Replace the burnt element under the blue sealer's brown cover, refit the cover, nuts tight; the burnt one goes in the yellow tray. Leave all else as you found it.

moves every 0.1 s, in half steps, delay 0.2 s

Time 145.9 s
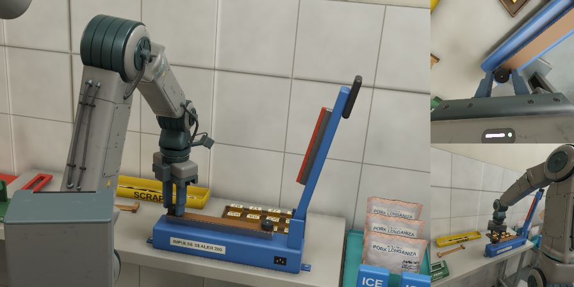C522 R487672569500600500579500439036e464562500

R500500500500382500500
R500500500500382500500
R500500500498382500500e514502496
R502500500500382500500
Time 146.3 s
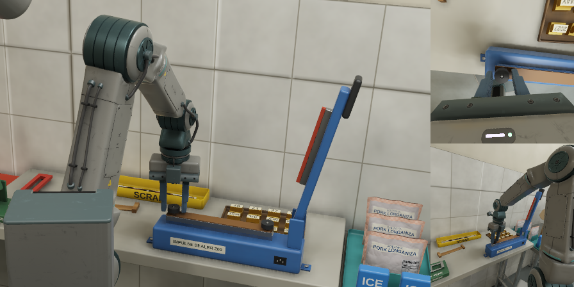C522 R487672569500600500599500516036e465562500

R500500500500382500500
R498500500500382500500
R498500500498382500500
R500500500498382500500
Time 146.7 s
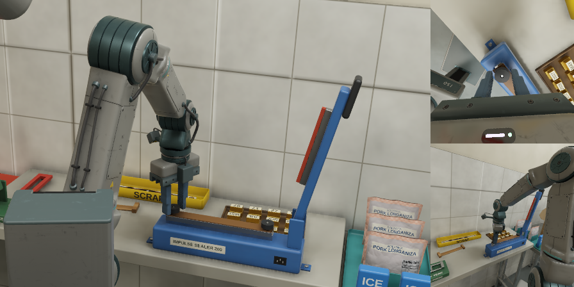C522 R487672569500600500556500583036e468562499

R500500500500384500500e519502493
R500500500500404500500
R502500500500430500464
R500500500500460500500
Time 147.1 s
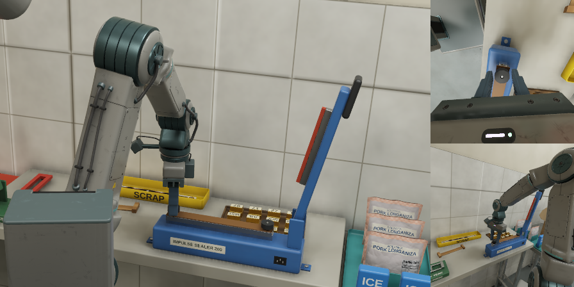C522 R487672569500600500483500598036e471563498

hold
hold
hold
hold
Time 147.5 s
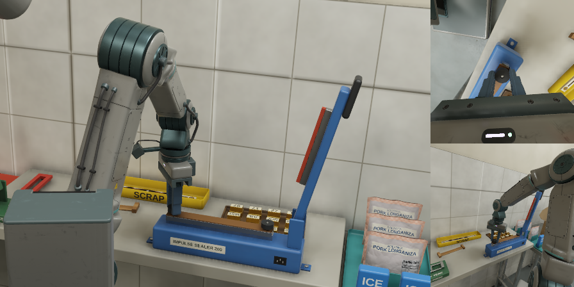C522 R487672569500600500466500594027e471563498

R500500500500546500500
R500500500500592500500
R500500500500616500500
R500500500502616500500
R500500500502618500500
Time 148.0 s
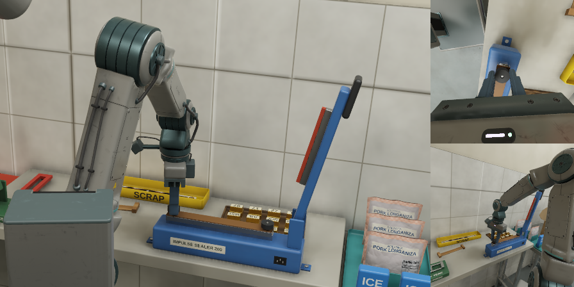C522 R487672569500600500514500599027e469563499

R500500500502618500500
R500500500502618500500
R500500500502618500500
R500500500502618500500
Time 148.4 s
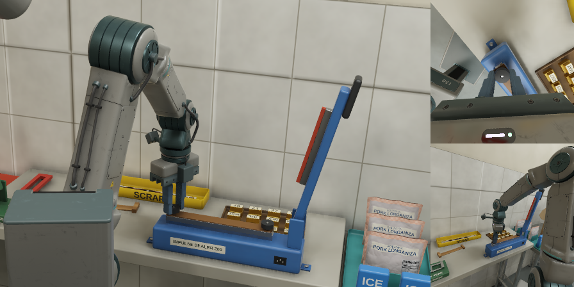C522 R487672569500600500582500557027e467562500

R500500500502618498500
R500500500500618498500
R500500500500618498500
R500500500500618498500
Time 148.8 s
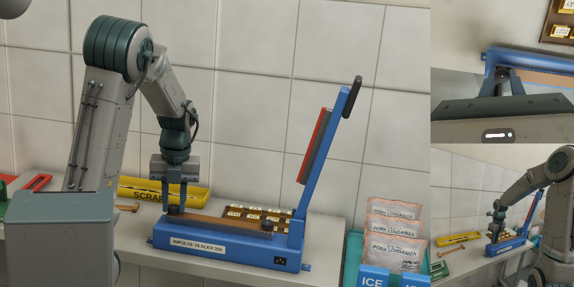C522 R487672569500600500598500479027e465562500

R500500500500618498500
R502500500500618498500e500500500
R502500500500618498500
R502500500500620498500
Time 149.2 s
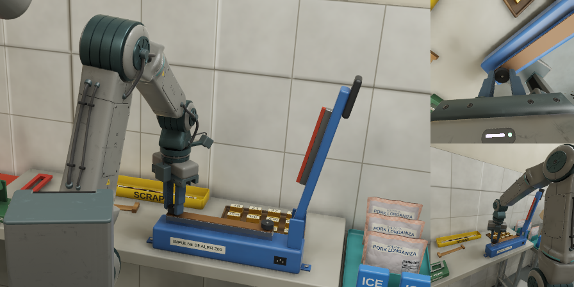C522 R487672569500600500552500415027e464562501

R502500500500620498500
R502500500500618498500
R502500500500618500500
R500500500500618500500
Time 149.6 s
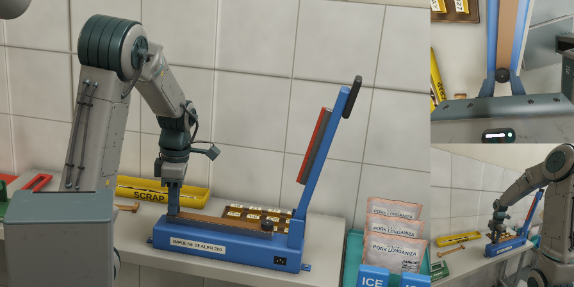C522 R487672569500600500473500404027e463562501

R500500500500614500500
R500500500500596500500
R500500500500572500510
R500500500500540500509
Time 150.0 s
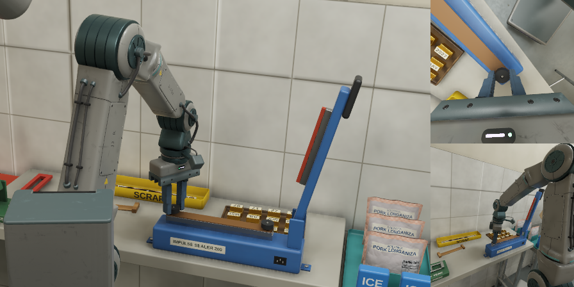C522 R487672569500600500414500449027e461562502

hold
hold
R500500500500492500500
R502500500500452500500
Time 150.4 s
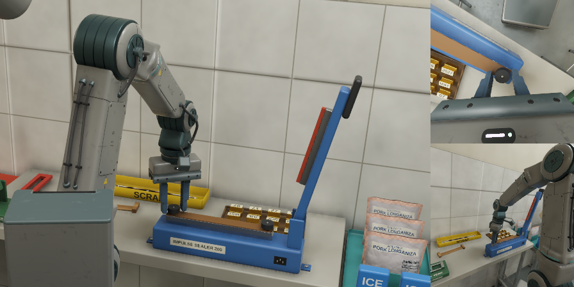C522 R487672569500600500406500466036e461562502

R502500500500406500500
R500500500500378500500
R498500500500372500500
R500500498500372500500e511500494
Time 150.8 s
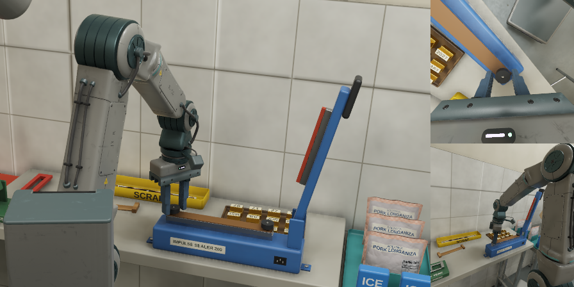C522 R487672569500600500437500423036e462562502

R500500500500374500500
R502500500500374500500
R500500500500372500500
R500500500500372500500
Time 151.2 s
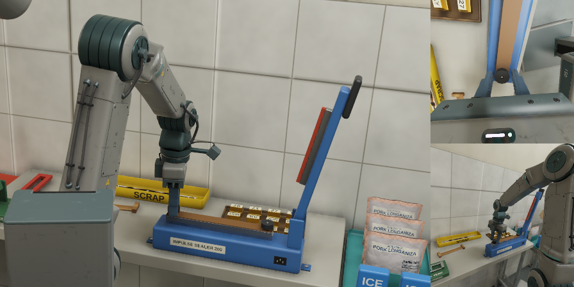C522 R487672569500600500519500402036e463562501

R500500500500372500500
R500500500500374500500
R500500500500374500500
R500500500500372500500e514502496
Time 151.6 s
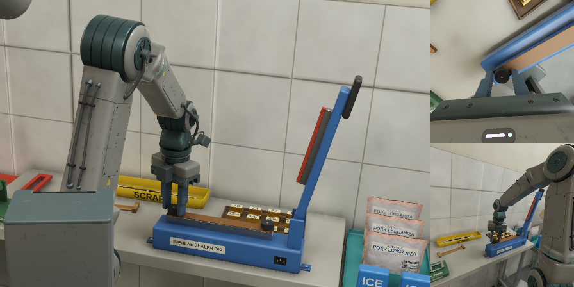C522 R487672569500600500588501452036e464562500

R500500500500372498500
R500500500500374498500
R498500500498374500500
R500500500498372500500
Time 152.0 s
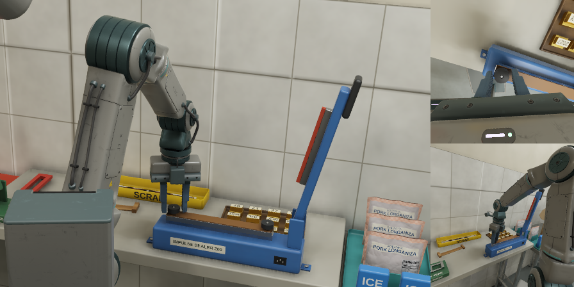C522 R487672569500600501593500538036e466562500

R502500500500372500500
R500500500500372500500e517502493
R500500500500374500500
R502500500500374500500
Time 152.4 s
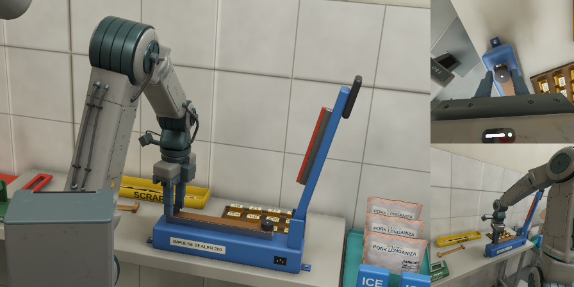C522 R487672569500600500530500596036e469563499

R500500500500374500500
R498500500498372500500
R500500500498376500500e525506492
R500500500500398500500
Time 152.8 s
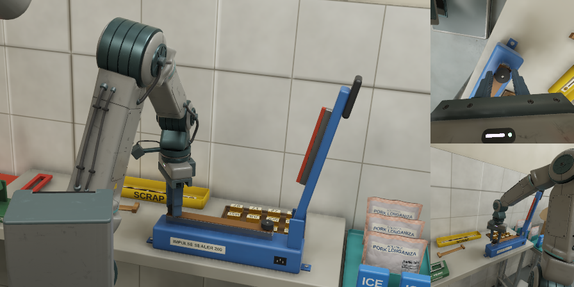C522 R487672569500600500446500584036e472563498

R500500500500426502464
R500500500500460500500
hold
R500500500500498500500
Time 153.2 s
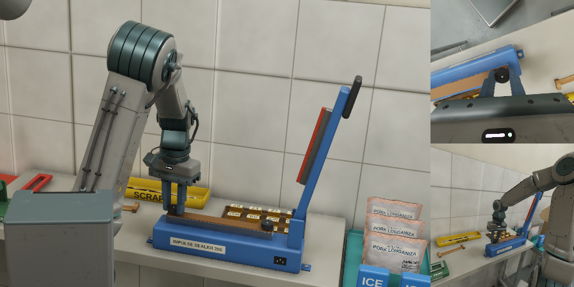C522 R487672569500600500410500543026e475564497

hold
hold
R500500500500548500500
R500500500500596500500
R500500500500624500500
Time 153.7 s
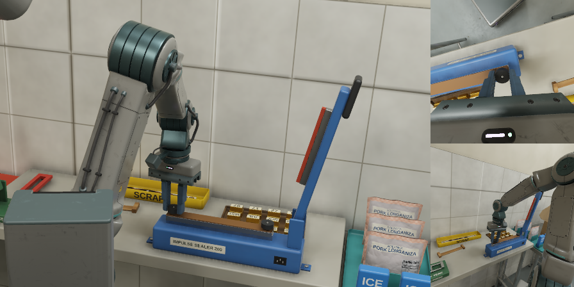C522 R487672569500600500414500550026e475564497

R500500500500626500500
R500500500500626500500
R500500500500624500500
R500500500500624500500
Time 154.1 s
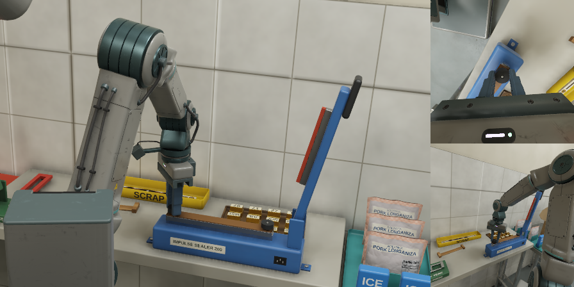C522 R487672569500600500482500598026e470563499

R500500500500624498500
R500500500500626498500
R500500500500626498500
R500500500500624498500
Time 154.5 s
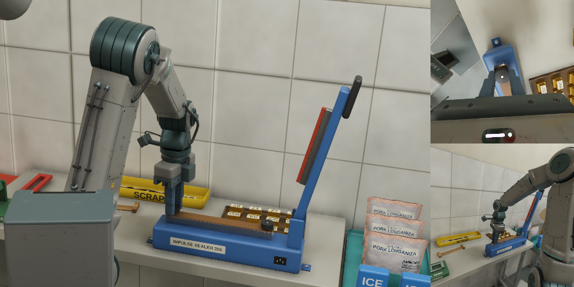C522 R487672569499600500563500577026e467563500

R500500500500624498500e496498501
R500500500500624498500
R500500500500626498500
R500500500500626498500
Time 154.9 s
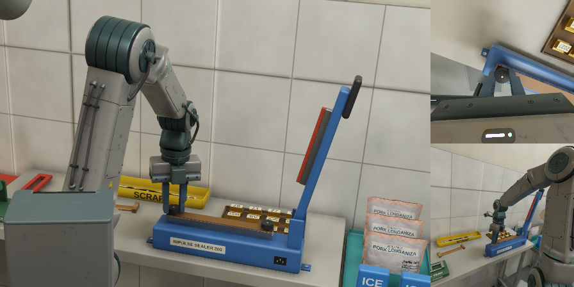C522 R487672569499600500600501502026e466562500

R500500500500626498500
R500500500500624498500
R500498500500624498500
R500498500500624498500
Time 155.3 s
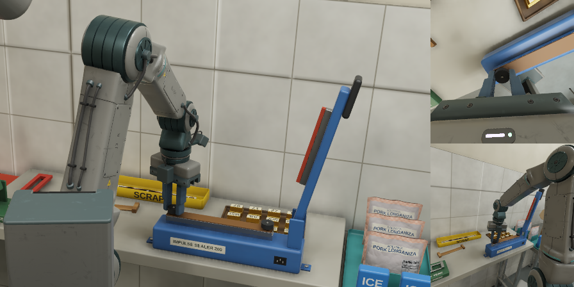C522 R487672569499600500566501425026e464562501

R500498500500622500500
R500498500500600500500
R500498500500574500500
R500498500500540500500
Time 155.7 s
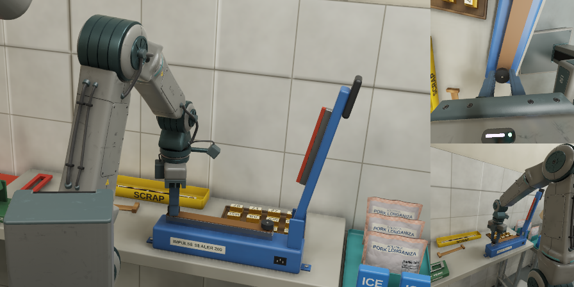C522 R487672569500600500492500400026e462562501

R500498500500516500500
hold
R500498500500502500500
hold
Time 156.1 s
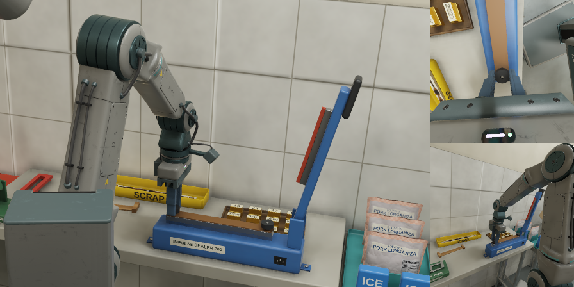C522 R487672569500600500475500403026e462562501

hold
R500498500500532500500
R500498500500564500500
R500498500500584500500
R500498500500584500500
R500498500500576500500
